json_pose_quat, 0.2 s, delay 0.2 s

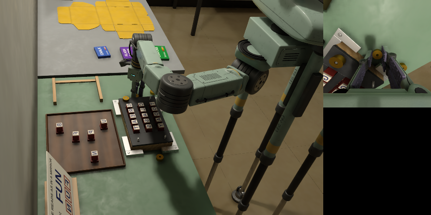R 564 -222 21, 1 0 -100, -69 -72 0, 23. Base. Camera 881 838 879, -30 -71 -63, -95 28 14
{"arm": {"position": [0.564, -0.222, 0.021], "rotation": [0.002, -0.928, 0.373, -0.002], "gripper": 0.023}, "base": [0.000, 0.000, 0.000]}

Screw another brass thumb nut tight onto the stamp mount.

{"arm": {"position": [0.564, -0.222, 0.024], "rotation": [0.002, -0.929, 0.371, -0.002], "gripper": 0.016}}
